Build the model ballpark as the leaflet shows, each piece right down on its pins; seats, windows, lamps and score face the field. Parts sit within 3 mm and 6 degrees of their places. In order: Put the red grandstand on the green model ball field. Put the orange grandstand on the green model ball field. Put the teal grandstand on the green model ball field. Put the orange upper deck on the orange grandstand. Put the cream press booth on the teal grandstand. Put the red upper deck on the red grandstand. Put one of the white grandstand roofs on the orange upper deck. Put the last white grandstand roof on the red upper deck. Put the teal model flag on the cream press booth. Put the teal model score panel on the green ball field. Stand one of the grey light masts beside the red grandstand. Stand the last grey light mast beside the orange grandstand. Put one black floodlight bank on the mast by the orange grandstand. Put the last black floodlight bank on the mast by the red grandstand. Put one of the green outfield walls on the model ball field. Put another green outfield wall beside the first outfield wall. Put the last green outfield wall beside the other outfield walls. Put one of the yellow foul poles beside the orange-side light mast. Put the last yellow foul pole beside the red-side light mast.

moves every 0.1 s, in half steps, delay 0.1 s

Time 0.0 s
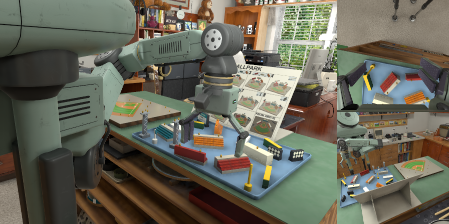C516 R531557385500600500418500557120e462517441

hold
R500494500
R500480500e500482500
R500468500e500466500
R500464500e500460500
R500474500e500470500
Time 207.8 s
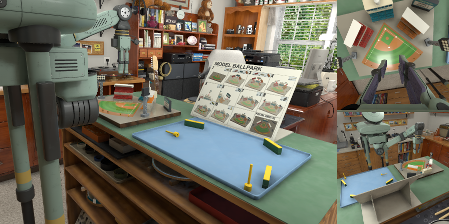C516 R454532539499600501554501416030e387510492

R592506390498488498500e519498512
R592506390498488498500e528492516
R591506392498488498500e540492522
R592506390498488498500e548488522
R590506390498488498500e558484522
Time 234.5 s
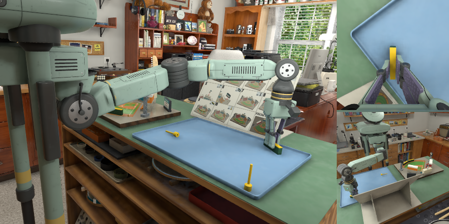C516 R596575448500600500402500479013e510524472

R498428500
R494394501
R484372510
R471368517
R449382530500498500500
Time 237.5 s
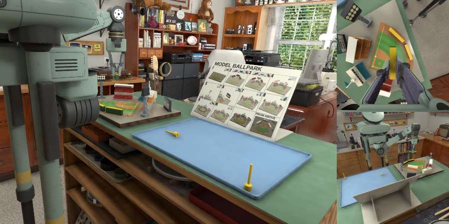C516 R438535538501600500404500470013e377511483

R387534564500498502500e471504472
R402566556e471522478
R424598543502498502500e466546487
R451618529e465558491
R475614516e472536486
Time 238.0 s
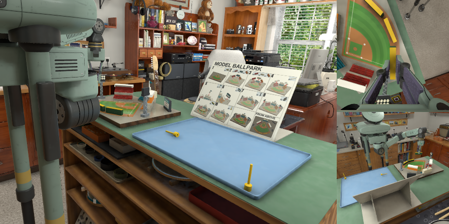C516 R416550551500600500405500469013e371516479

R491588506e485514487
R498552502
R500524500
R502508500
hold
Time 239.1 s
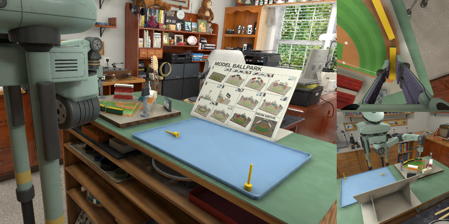C516 R414567552500600500405500469013e366522477

R498510500
R498510500
R500512500
R500512500
R500508500
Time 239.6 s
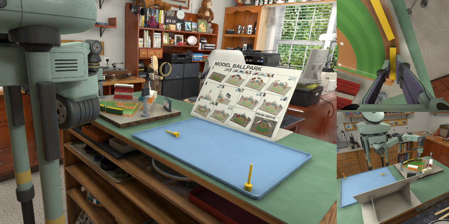C516 R413571552500600500405500469013e366524476

R500506500
hold
hold
R500500500
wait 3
R500500500500500500511
hold
hold
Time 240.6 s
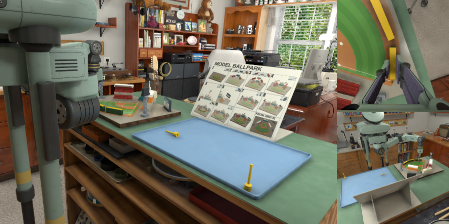C516 R413571552500600500405500469020e365524476

hold
R502488500
R505456497
R520436481500494500500
R554450447500484500500
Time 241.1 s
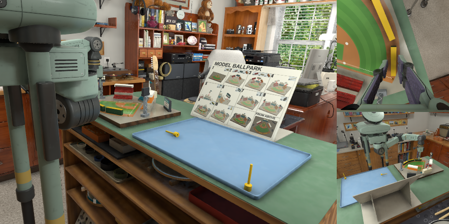C516 R414565551500600500405500469024e366522476

R582474418500478500500
R595488403498474500500
R593496404498472500500
R593500402498472498500e505492503
R595500401500474498500e510494510
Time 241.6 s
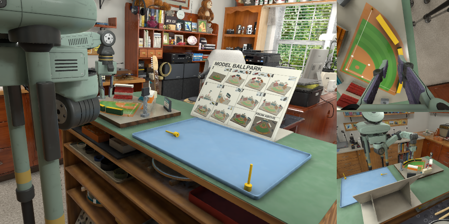C516 R436559529499600501414500449024e367514473

R595502399498474498500e518502525
R595500399498472498500e525496531
R595500399498472498500e534500544
R592500398498472498500e546494549
R591502400498474498500e556498559
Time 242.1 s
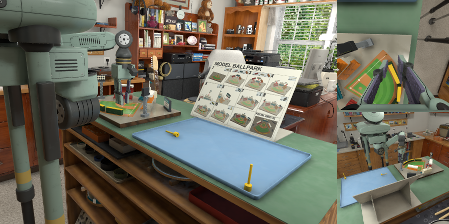C516 R460559503499600501429500430024e373512479

R592500398498474498500e571492564
R592500398498474498500e586494567
R592500396500472498500e603494569
R590500396500472498500e620502572
R589500394498472498500e637502566
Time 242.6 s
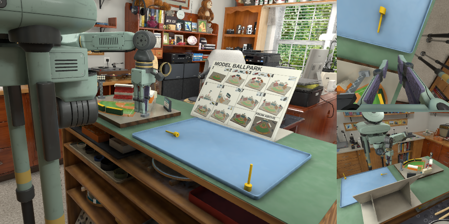C516 R485559474499600501450501413024e400509499

R587500395498474498500e652508557
R589500394498474498500e665508543
R589500392498472498500e671504524
R585500395500472498500e667502504
R585498393500474498500e667508488
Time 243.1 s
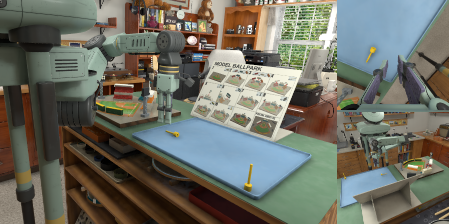C516 R506559449499600500471500404024e434509507

R587500391498474498500e668512471
R587500393498472498500e654508456
R585500391500472498500e649514443
R583500392500474498500e632504428
R584500389500474498500e621504418
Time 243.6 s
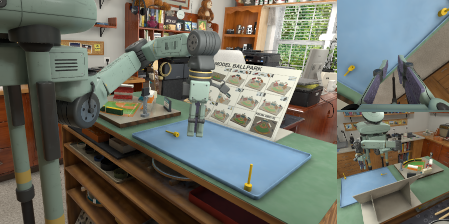C516 R527559421499600501494500400024e476511498

R584500389500472498500e613508410
R582502388499472496500e597502403
R580502390499474496500e580492398
R573500402500476498500e563490404
R554500427500482498500e543496427
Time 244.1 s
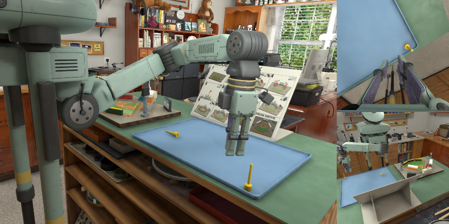C516 R549559390499600501520501402024e506510468

R536500451499488496500
R519500475497494497500
R508500492
hold
R502500500500500500500
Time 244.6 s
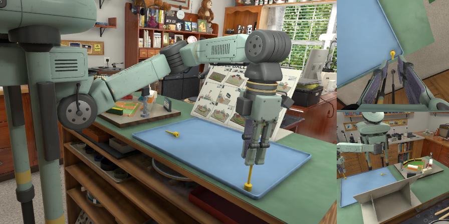C516 R554559384500600500526500403024e510510461

R500500500
hold
R500506500
R500518500
R500534500
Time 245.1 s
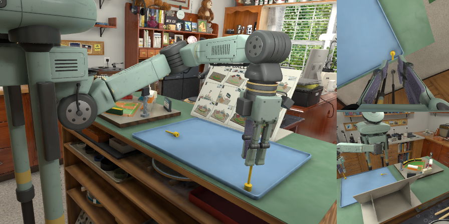C516 R554560384500600500526500403024e510510461

R500546502
R500548502
R500538500
R500524500
R500512500
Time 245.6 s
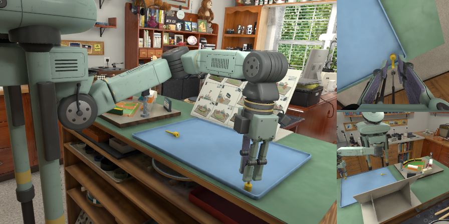C516 R554570384500600500526500403024e511515463

R500506500
hold
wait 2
R500500500500500500476
hold
hold
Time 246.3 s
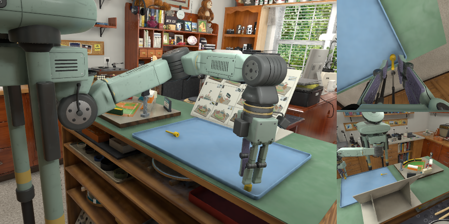C516 R554571384500600500526500403024e511515463

hold
hold
hold
hold
hold
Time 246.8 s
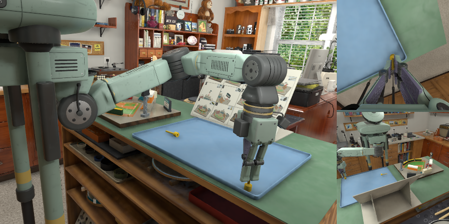C516 R554571384500600500526500403005e511515463

R498492502
R493474508500498500500
R483460524500492500500
R459460554500482500500e469500554
R438468583500474500500e453510582
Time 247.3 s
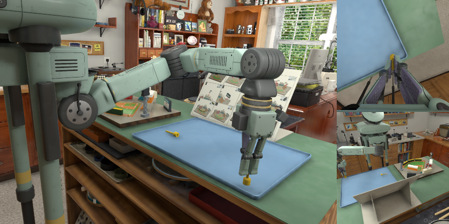C516 R552565387500600500530500404004e507513469

R429476597500470500500e432504593
R426480600500468502500e417492590
R424484601501468504500e410492583
R422484603501468504500e399494582
R424484601500468502500e394500575
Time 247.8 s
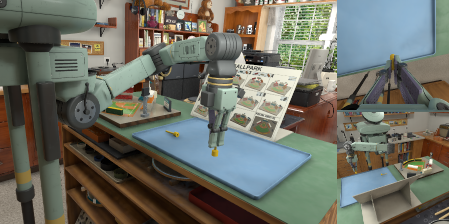C516 R535560410501600500552499415004e491513488

R424484601500468502500e386504568
R422484603500468502500e380508559
R424484601501470504500e369500547
R424484603501468504500
R424484601500468502500
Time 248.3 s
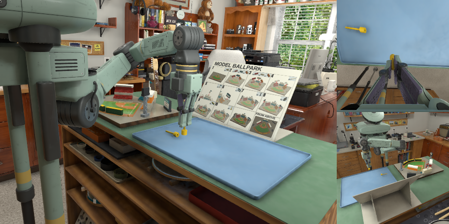C516 R515556437501600499574499433004e459514506

R424484601500468502500
R424484603500468502500e364514503
R424484603500468502500e351496484
R424484601500470502500e354490469
R422482603502468502500e356482452
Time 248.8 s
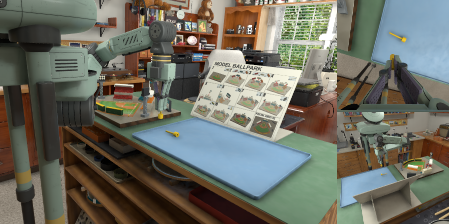C516 R496552463501600499590499457004e422517509

R424484603502468502500e376488447
R426484600502468502500e390482438
R426486600500468502500e408494445
R424492603500468502500e421502450
R429512597500470500500e431498448
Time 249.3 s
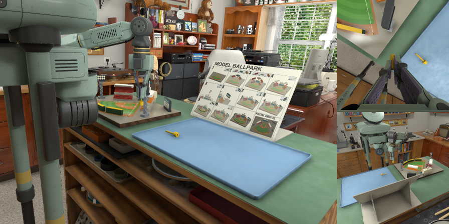C516 R476547490500600500599500484004e390515496

R438546583502476502500e444510459
R456568559502482502500
R478570531
R496552509
R500528500502500500500
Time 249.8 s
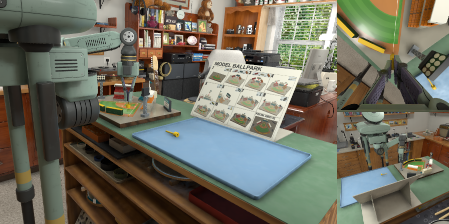C516 R462558508500600499600500503004e377520488

R502510500
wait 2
R500500500
hold
R500502500
R500506498
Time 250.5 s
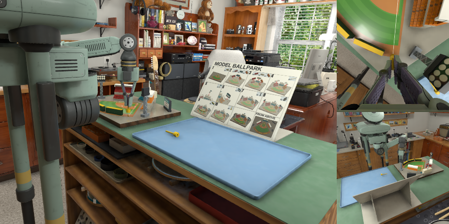C516 R462562508500600500600500503004e377521488

R500510498
R500510498
R500512500
R500512500
R500510500
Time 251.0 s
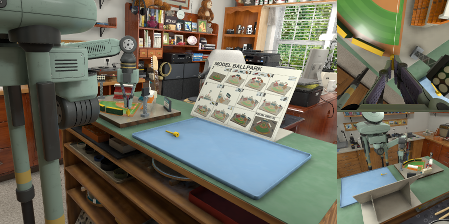C516 R462564508500600500600500503004e376522488

R500510500
R500510500
hold
R500504500
hold
hold
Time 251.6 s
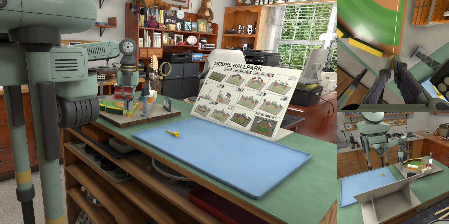C516 R462567508500600500600500503004e376523488

R500500500
hold
hold
hold
R500500500500500500510
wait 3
R500496500
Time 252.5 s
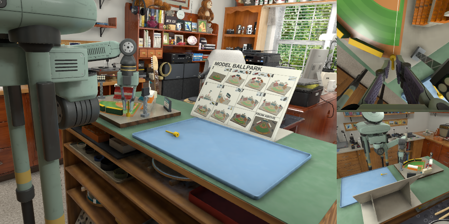C516 R462567508500600500600500503016e376523488

R500484500
R500464500
R502434498
R507418484500496500500
R521446446498484500500
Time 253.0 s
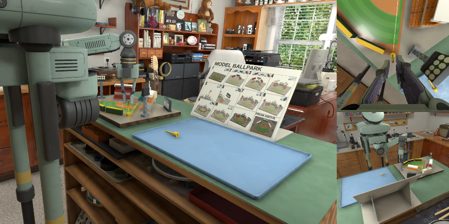C516 R463556507500600500600500504016e377520487

R536492414496474501500
R552522402496468501500e526466505
R562532409496466499500e543488529
R574536418496464499500e565506555
R585538432496464499500e584508565
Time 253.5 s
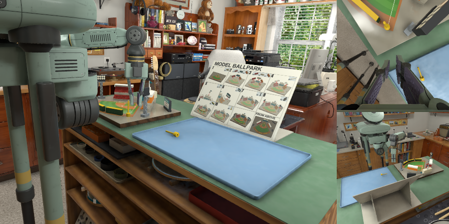C516 R474556486500600498596500528016e384510488

R597540448495464497500e601508566
R600538462497466497500e608518564
R601540476497470497500e610520554
R594540488497474497500e596508534
R571536495498480498500
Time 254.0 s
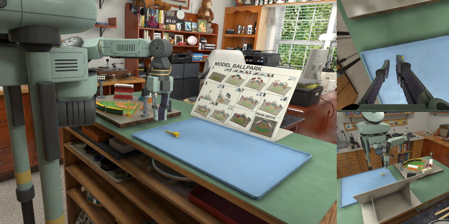C516 R499566475502600496583501555016e410512504

R545530498500486498500
R523520501
hold
hold
R500502500
